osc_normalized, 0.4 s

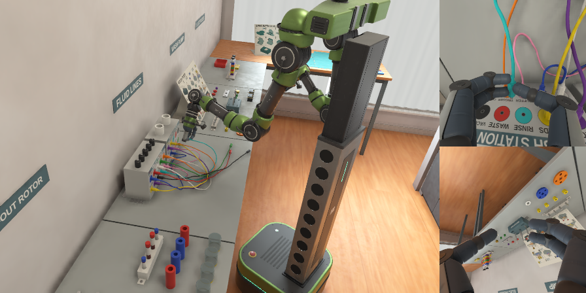R 398 -338 1087, 47 6 -88, 17 97 16, 47, tips 0 -33 130, 12 32 131, -12 31 130. L 537 304 951, 14 -9 -99, -33 93 -13, 2, tips 0 8 125, 12 -11 130, -12 -11 130. Base. Camera -547 1418 1895, 52 -67 -53, -76 -65 7

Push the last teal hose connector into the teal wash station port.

[0.002, 0.002, 0.000, 0.000, 0.000, 0.000, 0.25, 0.000, 0.000, 0.000, 0.000, 0.000, 0.000, 0.000, 0.000, 0.000, 0.053, 0.057, -0.004, -0.017, -0.002, 0.082, 1.00, 0.000, 0.000, 0.000, 0.000, 0.000, 0.000, 0.000, 0.000, 0.000, 0.000, 0.000, 0.000]
